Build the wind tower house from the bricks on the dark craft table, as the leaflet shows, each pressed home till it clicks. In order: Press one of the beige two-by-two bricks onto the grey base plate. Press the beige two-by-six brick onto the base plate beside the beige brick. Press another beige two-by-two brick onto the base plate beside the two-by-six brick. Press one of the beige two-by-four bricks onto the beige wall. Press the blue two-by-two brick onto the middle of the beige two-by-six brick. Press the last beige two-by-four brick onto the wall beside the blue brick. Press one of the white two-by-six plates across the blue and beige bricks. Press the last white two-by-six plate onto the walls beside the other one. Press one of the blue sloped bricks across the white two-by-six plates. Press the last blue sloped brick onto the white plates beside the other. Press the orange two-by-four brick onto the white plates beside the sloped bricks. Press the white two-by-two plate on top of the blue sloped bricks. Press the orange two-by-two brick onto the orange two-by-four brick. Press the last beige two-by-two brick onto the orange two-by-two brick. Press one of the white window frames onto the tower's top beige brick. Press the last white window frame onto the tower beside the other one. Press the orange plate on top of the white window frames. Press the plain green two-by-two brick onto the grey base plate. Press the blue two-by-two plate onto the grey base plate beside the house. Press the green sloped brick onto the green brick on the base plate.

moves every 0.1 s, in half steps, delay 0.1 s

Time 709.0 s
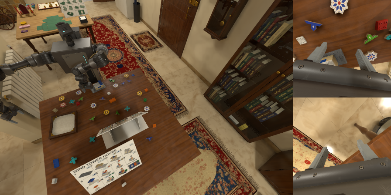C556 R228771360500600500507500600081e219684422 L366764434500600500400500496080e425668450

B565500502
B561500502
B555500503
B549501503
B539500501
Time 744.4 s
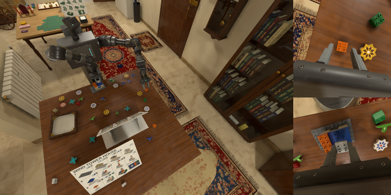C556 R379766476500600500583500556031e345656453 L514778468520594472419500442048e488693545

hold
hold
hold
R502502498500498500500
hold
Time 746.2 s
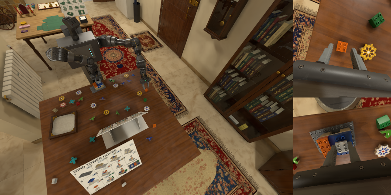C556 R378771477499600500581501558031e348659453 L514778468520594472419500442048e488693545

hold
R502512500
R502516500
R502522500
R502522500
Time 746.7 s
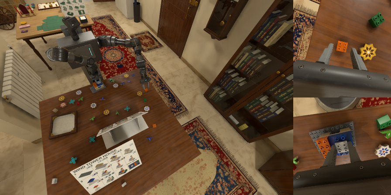C556 R378772477500600499581501558031e348659453 L514778468520594472419500442048e488693545

R502522500
hold
hold
R502512500 L502528496
R502506500500500500510 L502546496
R502504500 L502552494
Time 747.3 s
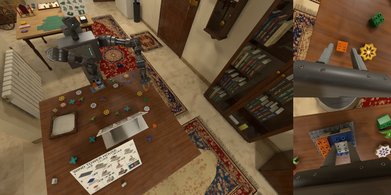C556 R378772477500600499581500558031e348660452 L514780468520594472419500442048e488694544

L502540496500500500460
L502524498500500500460
L502512500500500500460
L502504498500500500460
hold
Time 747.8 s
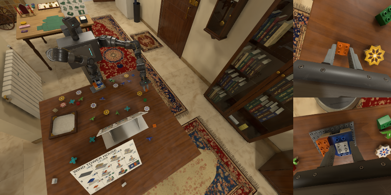C556 R378772477500600499581500558041e348660452 L514787467520594472419500442031e488699543

hold
R504498498
R502474494
R496452486500506500508
R481460456500528500500
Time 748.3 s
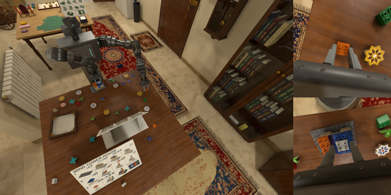C556 R378769476500600499581500558041e347658452 L514787467520594472419500442030e488698542

R466484423500552502500e404480430 L500498500
R454504401500566502500e394496417 L500474498e492460490
R448512397500570500500e388504415 L496448498500502500500e492444496
R442512399500570500500 L468442499500520502500e494440504
R438512403500570500500e372524413 L434452498500540502500
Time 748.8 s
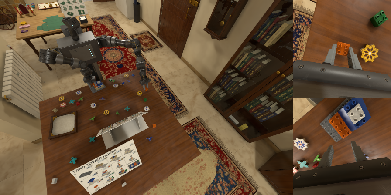C556 R369766458500600500598500520049e332655442 L513782467520594472418501442030e488694544

R436512402500570500500e362540413 L406472498500558502500
R432512402498570500500e352552415 L392486495500568500500
R424512406498570502500e350550428 L384494497500572502500
R420512412498570502500e347554440 L382494497500572502500
R416512416500568500500 L382494499500572502500
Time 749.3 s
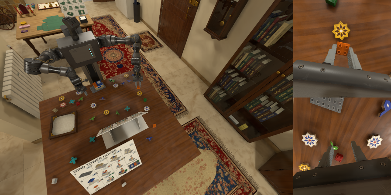C556 R350769432500600500589500454049e307664425 L487774466503594466400501492030e489687550

R412512418500568500500 L382494499500574502500
R408512424500570500500e346550478 L380492499500574502500
R406512430498570502500 L380494501500572502500
R400512434498570502500 L382492503500572502500
R397510438498570502500 L384492503500572502500e462462421
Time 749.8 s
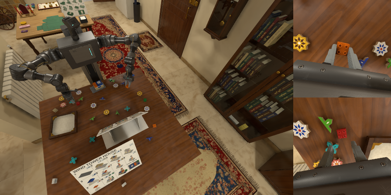C556 R326771412500600500547500412049e280673418 L457771466483594470414501552030e487684547

R395510444500570500500 L386492503502572500500
R391510447500568500500 L386492503502572500500
R389512453500568500500 L386492503500572502500
R391512459500568500500 L388492505500572502500
R401512466498564502500e403534534 L388494507500572502500
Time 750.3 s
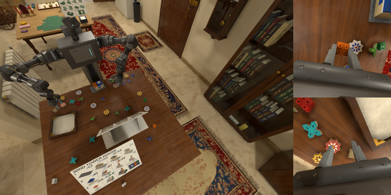C556 R299774399501600501488501401049e254680422 L428768467469594486461500592030e480678533

R417514472498554502500e423528530 L388492505500572500500
R448522481500534500500e445530521 L390492505500570500500
R474526491500516500500 L392492505500570500500
R494520498 L394492506500570502500
L394492506500572502500
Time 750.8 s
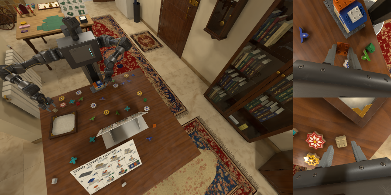C556 R283779393500600500456500410049e241684426 L400766468467594507522500597030e465673513

L394492506500572500500e354468403
L396492504500568500500e344468412
L406494504500564500500
L422500504500556502500
L450512503500536502500
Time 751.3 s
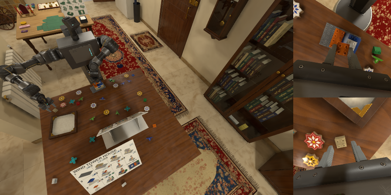C556 R283779393500600500457500410049e241685426 L374764469477594525573500568030e438666496

L476522501500516500500
L494520502500504500500
hold
hold
hold
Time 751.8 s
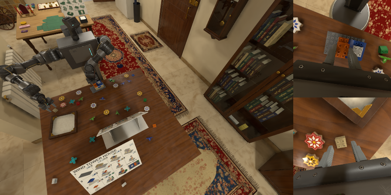C556 R283779393500600500457500410049e241685426 L368767469480594528581500559030e429667491

hold
hold
R504500504 L506502502
hold
hold
R504500504
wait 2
L504508500500502500500
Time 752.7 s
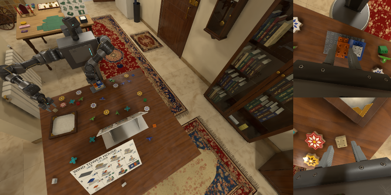C556 R283779393500600500457500410049e240685426 L369767470480594528581500559030e429667491

L504514500
hold
hold
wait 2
L504504502
hold
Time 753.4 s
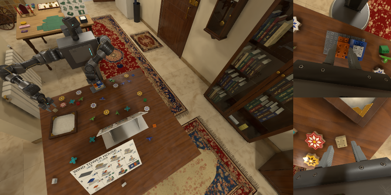C556 R283779393500600500457500410049e240685426 L369768469480594528581500558030e429668491

L504506500
L504506500
hold
L502506502
L502510502
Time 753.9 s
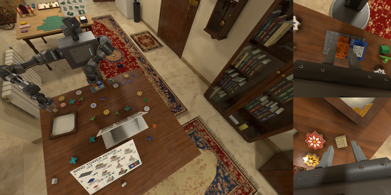C556 R283779393500600500457500410049e240685426 L369769469480594528581500558030e429668490

L504516502
L504520502
L504524502
hold
hold
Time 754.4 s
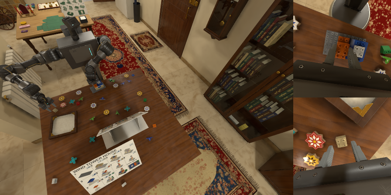C556 R283779393500600500457500410049e240685426 L369770469480594528581500558030e429669490

hold
R506522502500502500500 L504512502
R506542504 L504504502498500500510
R504550504
R502538502500502500460e484542502
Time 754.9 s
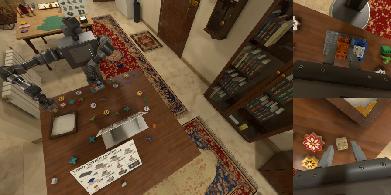C556 R283784394500600500456500410049e241687426 L369770469480594528581500558030e429669490

R502522504500502500460e478536505
R502508504500500500460
R504502504500500500460
R506500504500500500469
hold
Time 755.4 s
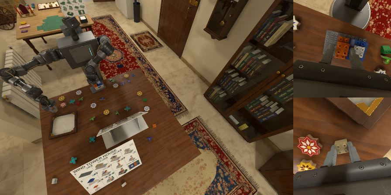C556 R283788394500600500455500411031e240691425 L369770469480594527581501558040e429669490

R504500502 L504496502
L504470502
L514444504500496498508
L548446513500478494500
R504496504 L585466524498458490500
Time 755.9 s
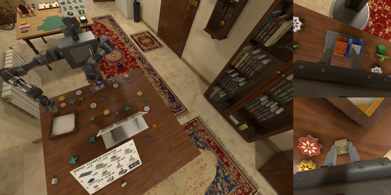C556 R283788394500600500455500410031e240691425 L370763470480594527580500560048e430665492

R506470504 L611486531498446488500
R514444506500498500500 L619494531496444486500
R544434517500490500500 L619498535498444484500
R579444532502480502500 L619498537498444484500e543482547
R609460545502470502500 L619500535498444486500e539480551
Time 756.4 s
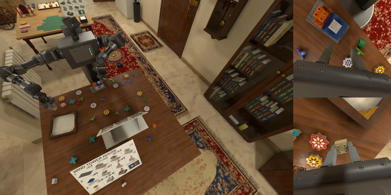C556 R288777396501600499459500409031e241687426 L397759477481597515544494590048e452661508

R625474551502466502500 L621500535496444486500
R627480559500466500500e564484480 L621500539496442486500
R623482565500466498500e566484484 L617498541496442484500
R618480571500466498500e564486488 L617498543498444484500e533502551
R616482577502464500500e566488492 L617498543498444484500e531506551
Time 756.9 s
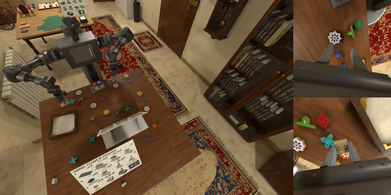C556 R317771409500600499487499401031e264679419 L426758487488599505495495600048e470660529

R612480583502464500500e566488496 L615500543498444486500e529512549
R608480587502464500500e564486500 L607500541496446486500e521510539
R600480592500466500500e564486503 L583498532498458488500e510502520
R596482598500464500500e566486510 L558498521498470490500e496488500
R590482602500464500500e564484513 L532500509
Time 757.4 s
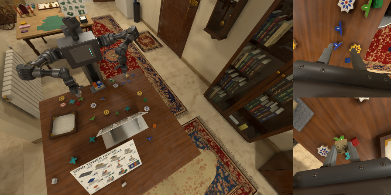C556 R343765431500600499518499402031e292673419 L450757497498600500453499588048e482667550

R584480606502464500500e562482519 L514502502500494498500
R577480612502464500500e559482523
R571480612500462500500e555482525
R563482608500464500500e549484527
R554488593500470500500e537488523
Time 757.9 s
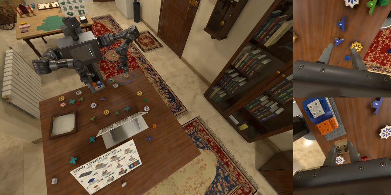C556 R363760458500600499548500412031e320667428 L453757497500600500448500586048e483667552

R537506563502480500500e512502504
R519522532e490512488
R508522510e473514475
R504510504500498498500
hold
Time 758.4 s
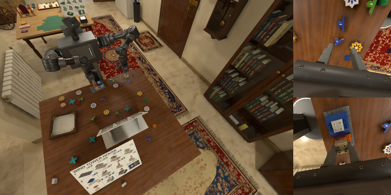C556 R369762469500600500558500419031e333667435 L453757497500600500449500586048e483667552

hold
hold
R504502498
hold
L504502498
hold
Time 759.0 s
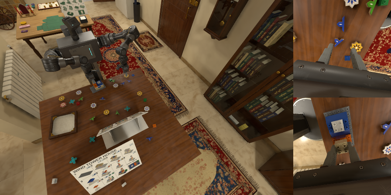C556 R369762470500600500559500419031e333667435 L453757497500600500449500586048e483667552

hold
hold
R502510500500502502500
R500516502
R502514502
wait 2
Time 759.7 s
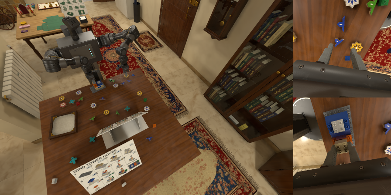C556 R368764470500600500558500419031e334668435 L453757497500600500449500586048e483667552

R502502500
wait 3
R502502498
R502502496
hold
hold
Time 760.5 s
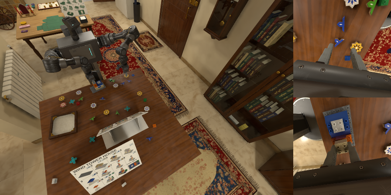C556 R368764470500600500558500419031e334669435 L453757497500600500449500586048e483667552

hold
R504504502
hold
R504504502
R504504500
hold
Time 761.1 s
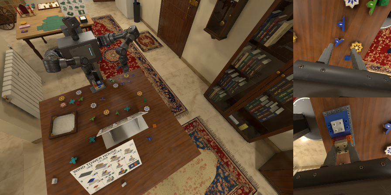C556 R368764470500600500558500419031e334669435 L453757497500600500449500586048e483667552

R502506500
R502510500
R502516500
R502520500
R502522500 L504502498
R502520500
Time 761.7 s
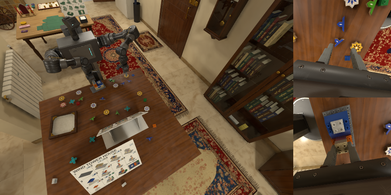C556 R368765470500600500558500419031e335670434 L453757497500600500449500586048e483667552

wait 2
R502512500
R502506500500498500510
R502504500
hold
R504502500
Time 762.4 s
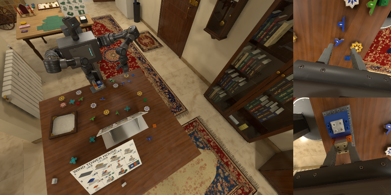C556 R368766470500600500559500419039e334670434 L453757497500600500449500586048e483667552

hold
hold
R504498500
R504474498
R506452498500504500500
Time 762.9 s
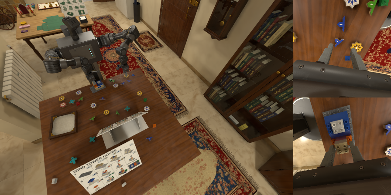C556 R369765470500600500559500419041e335670434 L453757497500600500449500586048e483667552

R516454494500522494500
R528476489500542488508
R538496481500556484500
R543508479500562482500
R545514479500564480500e457516469
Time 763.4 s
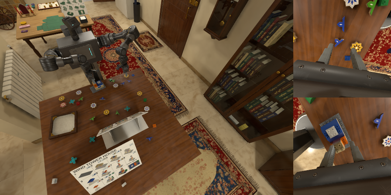C556 R374757467509600499533496406048e331665434 L453757497500600500449500586048e483667552

R543514479500564480500
R543514479498564480500
R541514477498564480500
R541516477500564480500
R539518479500562480500
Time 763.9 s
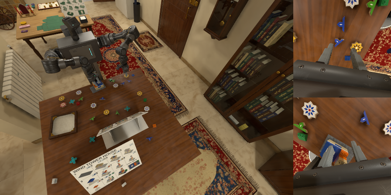C556 R384761462523597490476495403049e333670433 L453757497500600500449500586048e483667552

R532528483498552484500
R526538485498538488500
R518542490500522492500
R510540494
R504526498
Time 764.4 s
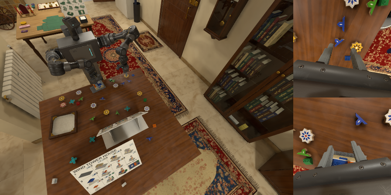C556 R390768458528594481444500417049e338677434 L453757497500600500449500586048e483667552

hold
hold
hold
hold
R504500500e464486479 L502498500
R502488500e465478477 L502488500e479464461
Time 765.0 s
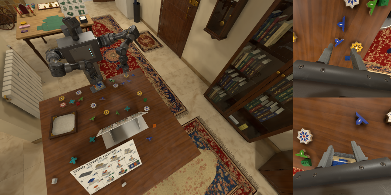C556 R390770458529594481444500417049e339679434 L453757497500600500449500586048e483667552

R502472502e465466475 L504472500e479448461
R502456502e461458473 L504458500e479436461
R504446500e461448475 L504446500e479428465
R504448500e459448475 L504448500e479428463
R504452500e461450473 L504452500e479430463
